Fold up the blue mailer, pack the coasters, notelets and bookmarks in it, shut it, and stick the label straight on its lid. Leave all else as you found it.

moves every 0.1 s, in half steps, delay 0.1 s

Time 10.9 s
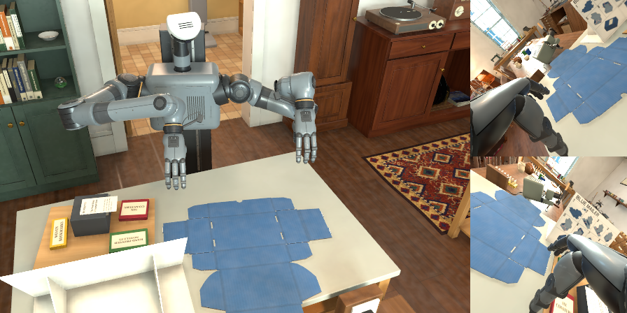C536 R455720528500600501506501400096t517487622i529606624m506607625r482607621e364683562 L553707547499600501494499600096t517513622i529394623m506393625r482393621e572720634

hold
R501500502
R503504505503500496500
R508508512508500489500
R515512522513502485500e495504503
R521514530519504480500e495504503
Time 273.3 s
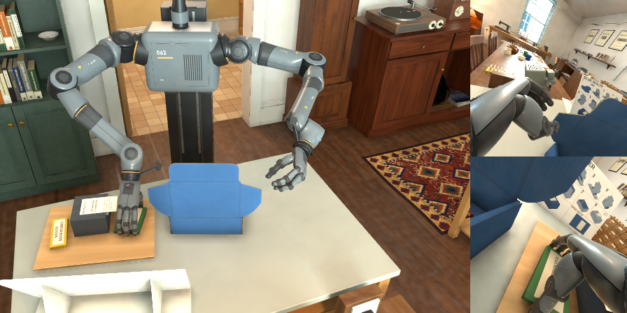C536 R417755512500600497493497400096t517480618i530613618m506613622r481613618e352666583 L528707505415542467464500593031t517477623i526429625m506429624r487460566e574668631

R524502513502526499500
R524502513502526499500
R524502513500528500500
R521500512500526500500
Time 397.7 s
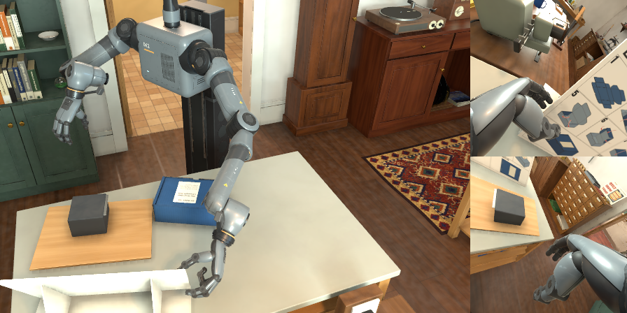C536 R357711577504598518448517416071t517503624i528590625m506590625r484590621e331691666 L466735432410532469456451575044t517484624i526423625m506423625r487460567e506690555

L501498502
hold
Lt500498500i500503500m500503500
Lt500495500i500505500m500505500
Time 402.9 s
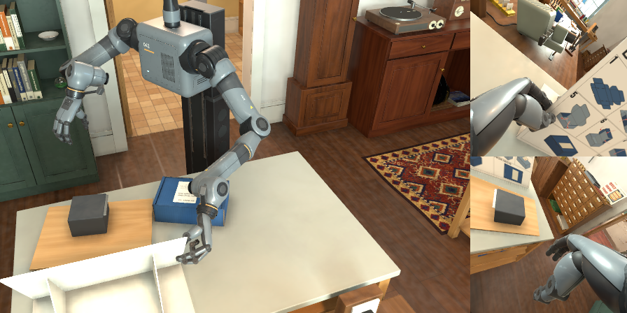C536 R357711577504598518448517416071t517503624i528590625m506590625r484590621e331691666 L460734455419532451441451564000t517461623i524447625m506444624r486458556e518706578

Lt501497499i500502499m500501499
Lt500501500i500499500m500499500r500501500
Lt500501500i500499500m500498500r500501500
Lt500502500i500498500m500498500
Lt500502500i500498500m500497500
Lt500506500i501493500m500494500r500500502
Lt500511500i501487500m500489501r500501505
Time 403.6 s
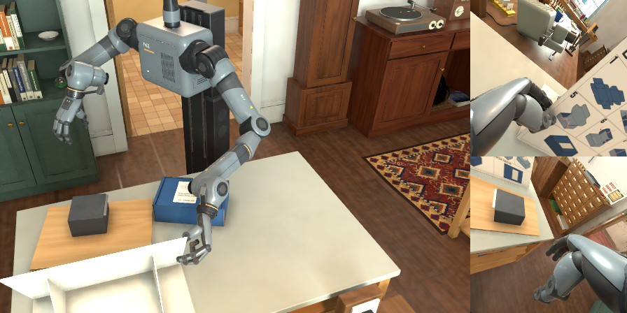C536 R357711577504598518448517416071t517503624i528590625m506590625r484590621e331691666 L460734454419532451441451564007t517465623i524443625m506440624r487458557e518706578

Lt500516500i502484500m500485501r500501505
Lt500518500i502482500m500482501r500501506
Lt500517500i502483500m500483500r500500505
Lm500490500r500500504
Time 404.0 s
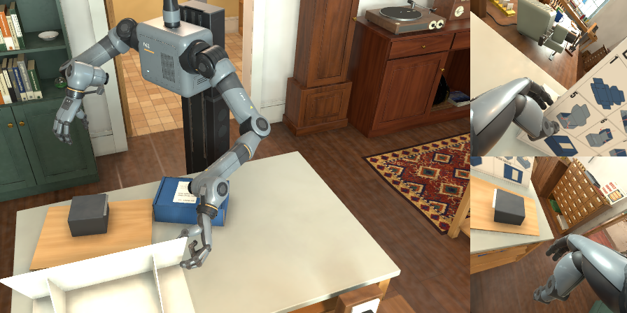C536 R357711577504598518448517416071t517503624i528590625m506590625r484590621e331691666 L460734454419532451441451564051t517487624i527419625m506417625r487460564e518706578

Lm500497500r500500503
hold
hold
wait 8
L508500503
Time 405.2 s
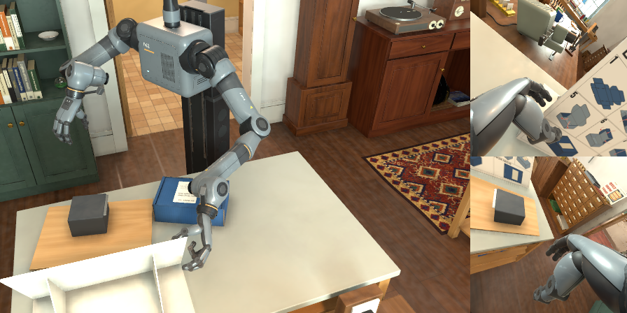C536 R357711577504598518448517416071t517503624i528590625m506590625r484590621e331691666 L460735454419532451441451564057t516490623i527416625m506417625r487460567e518706578

L517500507
L521498508
L523498507
L533500509
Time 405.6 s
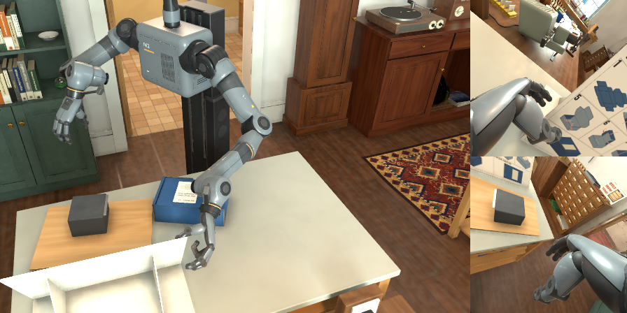C536 R357711577504598518448517416071t517503624i528590625m506590625r484590621e331691666 L463734456419532451441451564057t516490623i527416625m506417625r487460567e521705580

L541504511
L544500514
L545492520e536478520
L543480535e544472532
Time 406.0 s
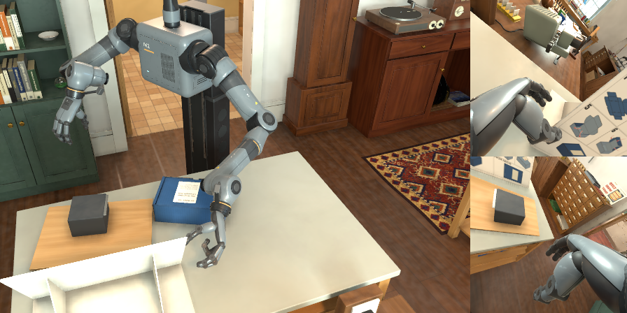C536 R357711577504598518448517416071t517503624i528590625m506590625r484590621e331691666 L472735458419532451441451564057t516490623i527416625m506417625r487460567e527701584

L542466546e548470544
L537456555e548468550
L534454557
L531452556
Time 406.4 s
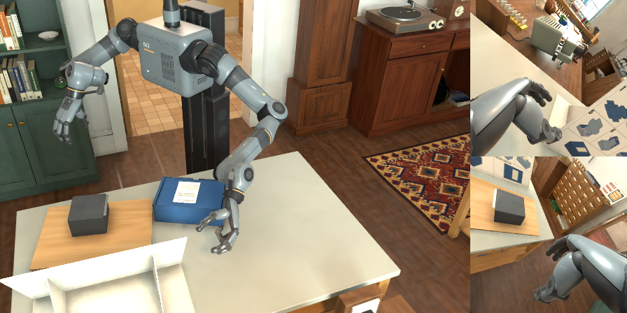C536 R357711577504598518448517416071t517503624i528590625m506590625r484590621e331691666 L481727469419532451441451564057t516490623i527416625m506417625r487460567e538695595

L527456551
L517474532
L505492511
hold
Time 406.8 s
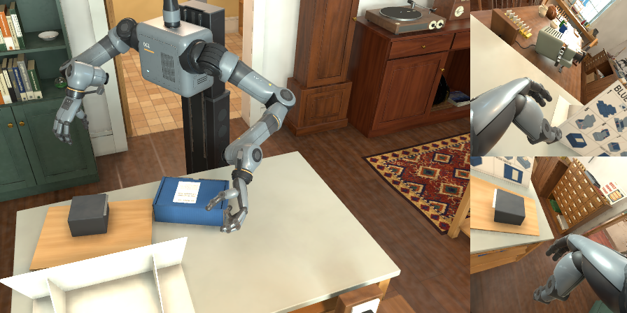C536 R357711577504598518448517416071t517503624i528590625m506590625r484590621e331691666 L487719478419532451441451564057t516490623i527416625m506417625r487460567e542691602

hold
hold
hold
hold
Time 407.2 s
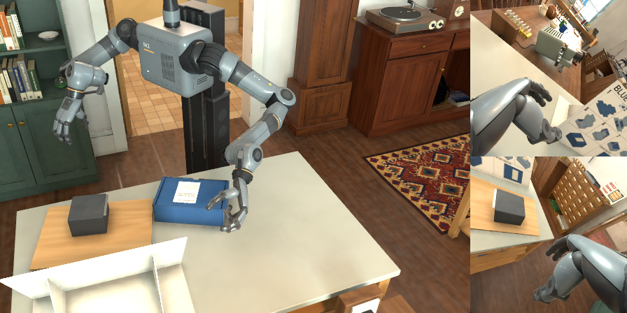C536 R357711577504598518448517416071t517503624i528590625m506590625r484590621e331691666 L486719478419532451441451564057t516490623i527416625m506417625r487460567e542691602

hold
hold
hold
hold
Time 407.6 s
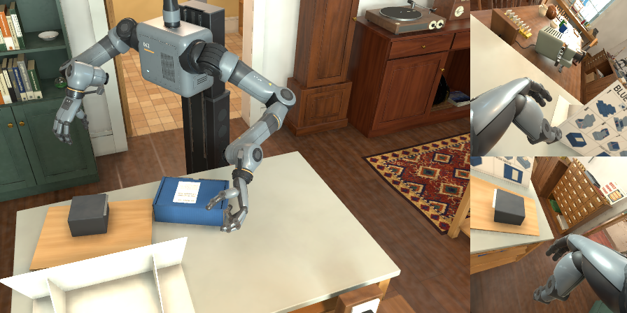C536 R357711577504598518448517416071t517503624i528590625m506590625r484590621e331691666 L486720478419532451441451564057t516490623i527416625m506417625r487460567e542691602

hold
hold
hold
hold
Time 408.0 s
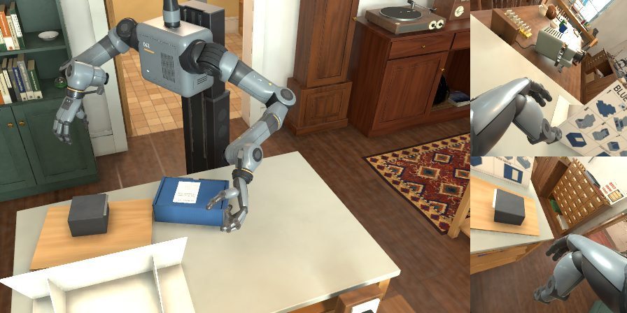C536 R357711577504598518448517416071t517503624i528590625m506590625r484590621e331691666 L486719478419532451441451564057t516490623i527416625m506417625r487460567e542691602

done
